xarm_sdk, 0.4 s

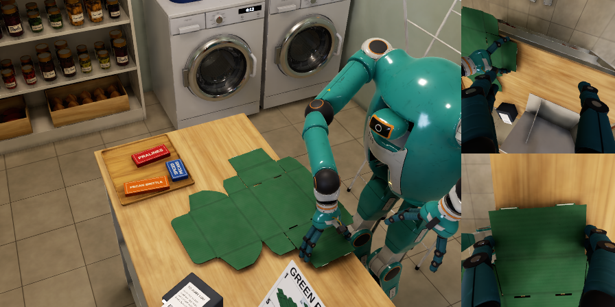R 460 197 871, -1 21 -98, 100 4 -1, 126, tips 0 -78 144, 12 79 144, -12 81 143. L 376 405 1084, 19 -26 -95, -20 93 -30, 126, tips 0 76 146, 12 -74 146, -12 -74 147. Base. Camera 1112 927 2044, -32 -69 -65, -91 41 0
right.set_servo_cartesian([460.1, 197.1, 871.1, -179.7, -11.9, 92.3])
right.set_gripper_position(850)
right.move_thumb(0.0, -77.6, 143.6)
right.move_index(11.5, 79.1, 143.6)
right.move_middle(-11.5, 81.0, 142.7)
left.set_servo_cartesian([376.3, 405.0, 1084.1, -162.6, 7.2, -165.7])
left.set_gripper_position(850)
left.move_thumb(0.0, 75.6, 145.7)
left.move_index(11.5, -73.8, 146.3)
left.move_middle(-11.5, -74.2, 146.7)
base.move(0.0, 0.0, 0.0)

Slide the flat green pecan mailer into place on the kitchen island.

right.set_servo_cartesian([474.0, 198.5, 866.2, -179.6, -12.0, 89.0])
right.move_thumb(0.0, -69.1, 147.1)
right.move_index(11.5, 73.2, 146.6)
right.move_middle(-11.5, 73.5, 146.2)
left.set_servo_cartesian([376.2, 404.9, 1084.1, -162.6, 7.1, -165.7])
left.move_thumb(0.0, 75.5, 145.8)
left.move_index(11.5, -74.3, 146.3)
left.move_middle(-11.5, -73.4, 146.4)
base.move(-0.1, 0.0, 0.0)
